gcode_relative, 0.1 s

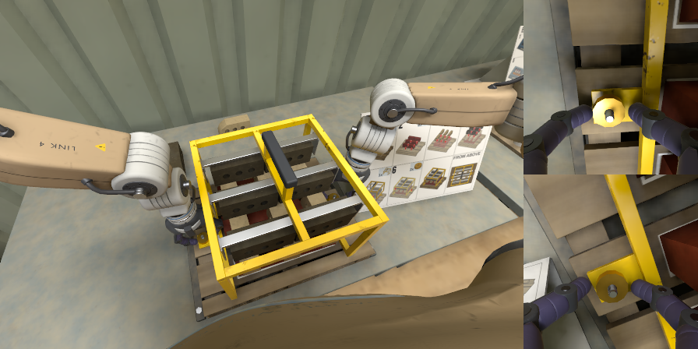R 339 -329 70, 0 8 -100, 41 91 7, 37, tips 0 -27 146, 0 27 146. L 336 51 70, 0 -7 -100, 2 -100 7, 32, tips 0 24 145, 0 -25 146. Base. Camera 87 -25 624, 57 -19 -80, -31 -95 0

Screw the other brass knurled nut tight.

T1 G91 G1 X0.0 Y0.0 Z0.0 A0.0 B-0.2 C1.2 S37.2
T2 G91 G1 X0.6 Y-0.7 Z0.8 A-0.3 B-0.1 C0.5 S34.9
T2 M100 (thumb) 0.0 1.2 0.5
